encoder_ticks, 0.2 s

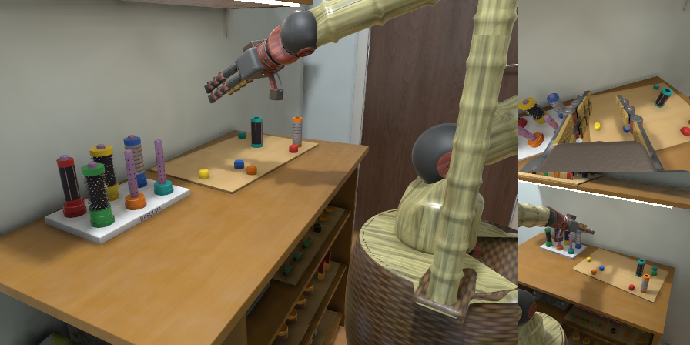R joints -22 -57 68 100 -67 28 80, 546 80 247, 87 -12 -48, -13 -99 0, 51. Torso joints 20. Camera -102 790 390, 57 -74 -36, -80 -60 -1
1796,1396,2818,3184,1284,2368,2957,51,20

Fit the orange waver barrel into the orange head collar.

1860,1394,2789,3213,1321,2392,2930,51,20
